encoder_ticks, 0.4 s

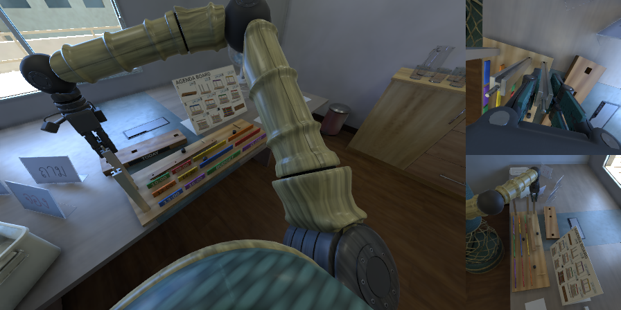R joints 125 20 67 99 -58 -77 -28, 691 64 195, -1 0 -100, 99 12 -1, 19. Torso joints 442. Camera 117 -49 545, 58 -43 -69, -59 -81 0
3465,2273,2816,3169,1384,1167,1728,19,442

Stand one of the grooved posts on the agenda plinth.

3484,2256,2839,3101,1416,1111,1698,0,443
